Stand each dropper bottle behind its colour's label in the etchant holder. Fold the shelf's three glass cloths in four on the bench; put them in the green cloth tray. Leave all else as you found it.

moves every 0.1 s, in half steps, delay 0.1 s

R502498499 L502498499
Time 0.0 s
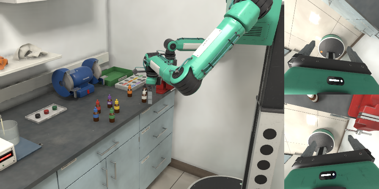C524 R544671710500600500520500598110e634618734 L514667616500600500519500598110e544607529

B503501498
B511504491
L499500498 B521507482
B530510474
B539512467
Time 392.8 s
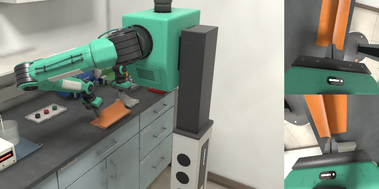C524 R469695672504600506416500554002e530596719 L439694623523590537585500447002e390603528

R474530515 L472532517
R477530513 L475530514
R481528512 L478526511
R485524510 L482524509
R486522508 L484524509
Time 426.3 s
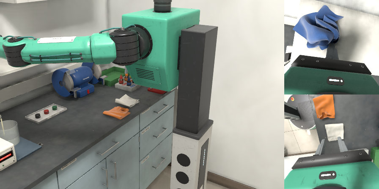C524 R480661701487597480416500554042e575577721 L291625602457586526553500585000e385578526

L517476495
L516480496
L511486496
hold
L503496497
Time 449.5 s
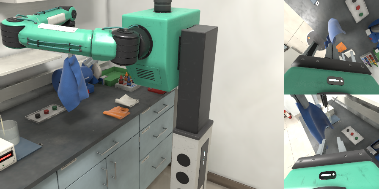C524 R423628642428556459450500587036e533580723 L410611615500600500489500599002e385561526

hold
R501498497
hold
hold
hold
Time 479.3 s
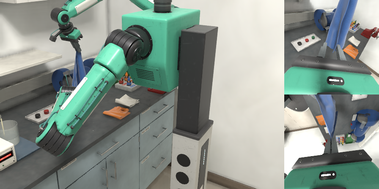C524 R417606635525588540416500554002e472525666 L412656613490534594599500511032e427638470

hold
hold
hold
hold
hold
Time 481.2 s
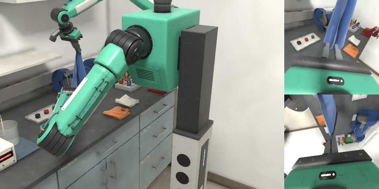C524 R417606635525588540416500554002e472525666 L413657613490535593599500511016e428639470

hold
hold
L503498501500500500484
hold
hold
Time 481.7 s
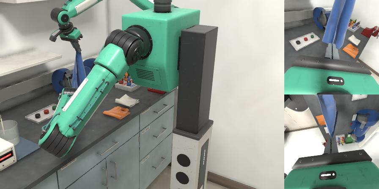C524 R417606635525588540416500554002e472525666 L414658613490535593599500511002e429640470

hold
hold
hold
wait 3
R511506500496500501500 L507496495494504502500
R518514497493500505500 L508494488486508503500
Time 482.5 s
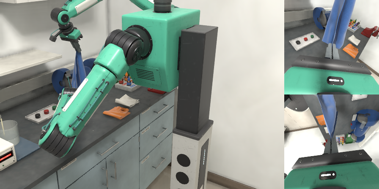C524 R417607635525588540416500554002e472525666 L414658613490535593599500511002e429640470

R526520496491500506500e512500519 L510490481478510504500
R532524494490500506500 L513486478474512506500
R534526493488500507500 L514486475471514507500
R534526493488500507500 L511486474471516507500
R532526494488500507500 L511486474471516507500
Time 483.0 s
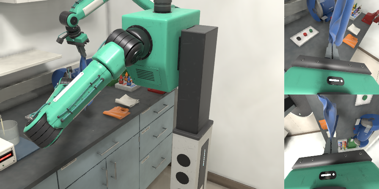C524 R424613633520593531415500553002e476525673 L416655607497555584600507499002e419629469

R532526494488500507500 L511486474471514507500
R532526494488500509500 L511486474473514507500
R532526494488500509500 L510486472473514507500
R534526493490500506500e514508525 L512484471471514507500
R534526493490500506500e514508525 L510484472471514507500
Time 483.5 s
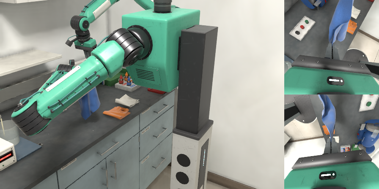C524 R432621632513597521415500553002e481528682 L419652599503575566598510484002e410619471

R532526494488500507500e516514528 L509486473471514507500
R532526494488502507500 L511484474470514506500
R532526494488500507500 L511482474470514506500
R534526493488500507500 L510484472471514507500
R532526494488500507500 L508484471473514507500
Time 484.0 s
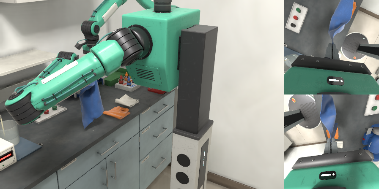C524 R440629630506599510415500553002e486531689 L421648592505591542594509468002e402613478

R532526494488500507500 L508482471473514507500
R534524493488500507500 L508482471471514507500
R532524494490500508500e517514521 L508482471471514507500
R532526494490500508500e516514519 L509482473471514507500
R531524492488500507500e518520523 L509482473473514507500
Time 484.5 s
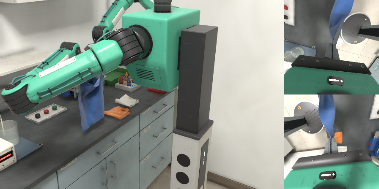C524 R448637628499600499415499553002e491536696 L422643583503599515589505454002e396608487

R526520494489500504500 L506484478478510504500
R517512495 L505490485484506504500
R509506496499500503500 L503494492492504501500
R504500499
L502498499500500500500
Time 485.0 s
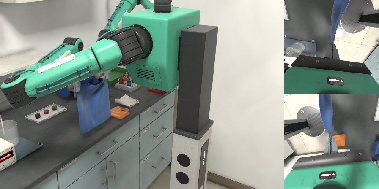C524 R453641627495600493415500553002e493539700 L423641579500600500585500447002e393605494

hold
hold
hold
R503500501
R503500503
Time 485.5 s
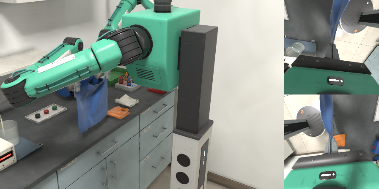C524 R453641627495600493415500553002e494539700 L423641579500600500585500447002e393605494

hold
hold
hold
hold
hold
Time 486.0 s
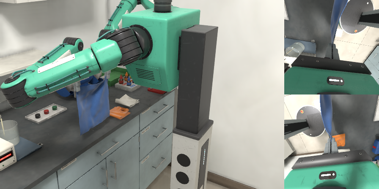C524 R453641627495600493415500553002e494539700 L423641579500600500585500447002e393605494

hold
R493510505 L495510504
R484522513 L485524510
R473534519 L472534517
R467542524 L466542522
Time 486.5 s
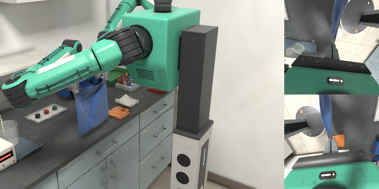C524 R450645629496600493415500553002e493541701 L420644581500600500585500447002e394606494

R467546524 L464544523
R467546524e484534498 L464544523
R465546525e483532496 L464546523
R465548525e487536501 L464548523
R463550526e484542498 L461550526
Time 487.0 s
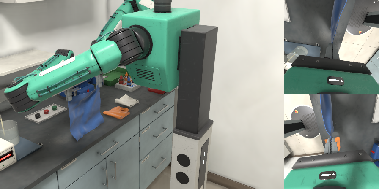C524 R439658636496600493415500553002e489551701 L409658587501600500585499447002e395610496

R459552527e483544496 L459552527
R459554527e487556499 L459552527
R461554526e496572506 L459552527
R461552526 L462552528
R460554529 L461554526
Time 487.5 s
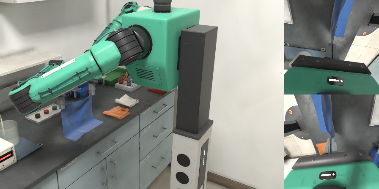C524 R428674644496600493415500553002e486565701 L397673594501600500585499447002e396615502

R457552528 L459552527
R457550528 L457550528
R459546527498502501500 L459544527501500502500
R461542526 L459540527
R459538527501500502500e482538477 L459536527e499506541
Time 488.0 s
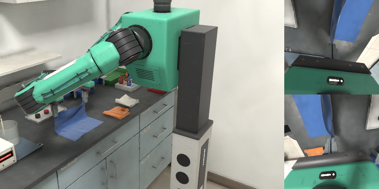C524 R416688651496600492415501553002e483579698 L385688602501600500585499447002e397619510

R459536527e479536474 L460534529e501504545
R458534525 L457534528
R459534527 L461532526
R469528521 L469524521
R480516514 L480516514
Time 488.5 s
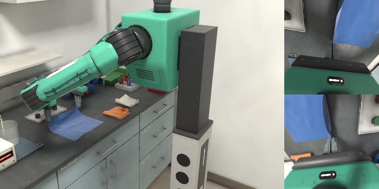C524 R404698659496600493415500553002e478590691 L373698609501600500585499447002e398622522

R491506506 L491506506
hold
L502498499
hold
hold
